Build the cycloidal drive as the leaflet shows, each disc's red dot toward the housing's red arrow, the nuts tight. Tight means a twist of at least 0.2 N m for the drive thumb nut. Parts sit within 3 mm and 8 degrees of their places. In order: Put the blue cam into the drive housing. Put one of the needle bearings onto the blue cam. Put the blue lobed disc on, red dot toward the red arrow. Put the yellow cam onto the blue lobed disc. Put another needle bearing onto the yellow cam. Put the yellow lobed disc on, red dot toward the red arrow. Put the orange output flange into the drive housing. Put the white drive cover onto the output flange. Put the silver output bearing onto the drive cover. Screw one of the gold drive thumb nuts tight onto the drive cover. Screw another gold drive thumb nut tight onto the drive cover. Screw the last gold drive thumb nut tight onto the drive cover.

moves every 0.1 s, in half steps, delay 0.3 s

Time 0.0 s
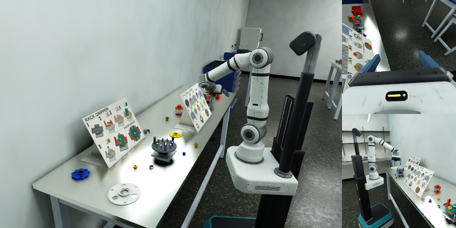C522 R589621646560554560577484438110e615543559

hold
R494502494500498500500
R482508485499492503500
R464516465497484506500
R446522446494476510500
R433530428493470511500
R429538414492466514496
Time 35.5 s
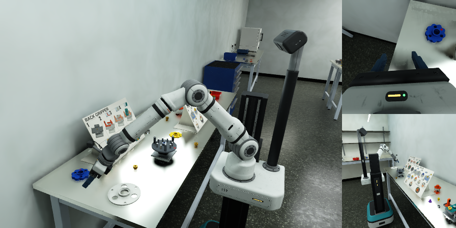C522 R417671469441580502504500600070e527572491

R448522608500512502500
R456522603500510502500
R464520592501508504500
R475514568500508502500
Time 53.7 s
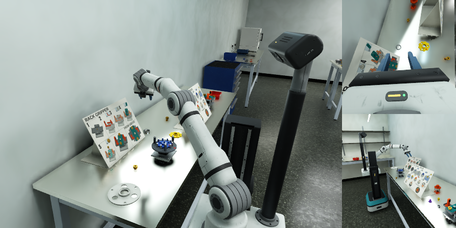C522 R466618604503572569599507489049e515582485

B466501487
B462501486
B459502486
B456502487
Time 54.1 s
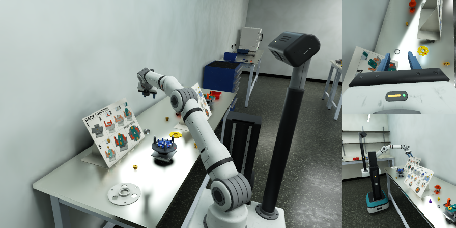C522 R472618615504572569599507487049e518582494

B455503489
B456503491
B457503494
B459504498
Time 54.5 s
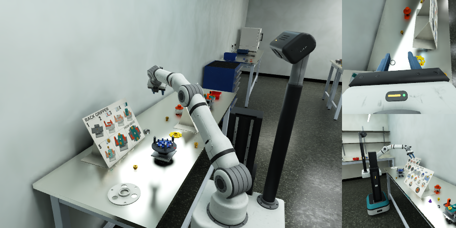C522 R485618636507572569598507483049e526582512

B462504500
B467505502
B473505505
B479506508
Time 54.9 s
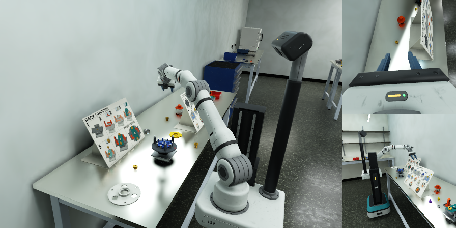C522 R500618657510572569597507479049e535582531

B485506510
B491506509
hold
hold
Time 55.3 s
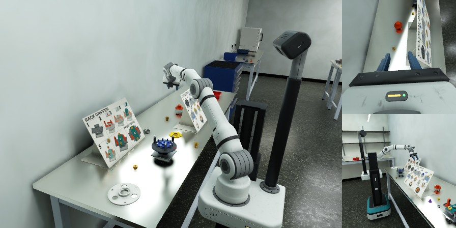C522 R507618668511572568597507477049e541582543

hold
hold
hold
hold
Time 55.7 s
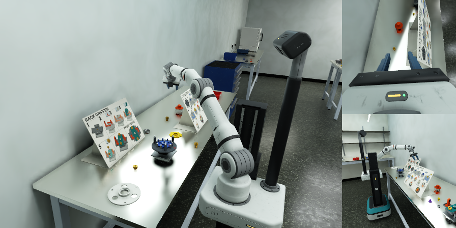C522 R507618668511572568597507478049e542582545

hold
hold
R487494504504492497500 B500500500
R471488507510482496500
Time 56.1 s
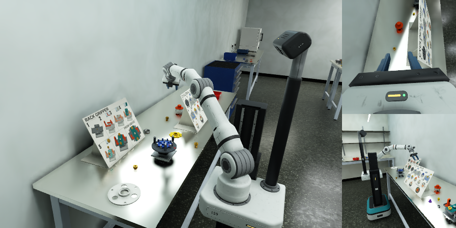C522 R506618668510572569597507478049e542582545

R451480512515472493500
R442474514519464491500
R445478511519468491500
R460482505515478493500
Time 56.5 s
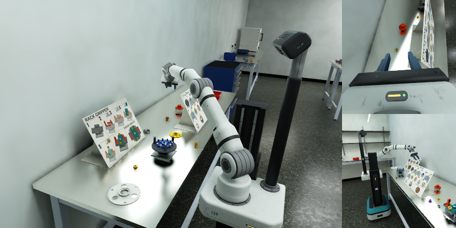C522 R502617669506569572599506487049e541581544

R478488502508488497500
hold
hold
hold
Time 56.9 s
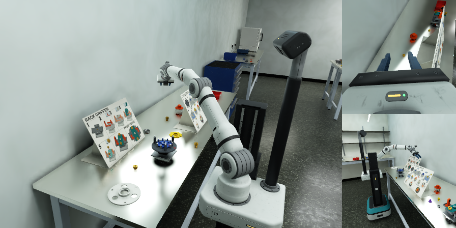C522 R492612671495560580600500507049e540581543

hold
hold
R501502494497506507500
R502502486493512515500
R500504476484524527500
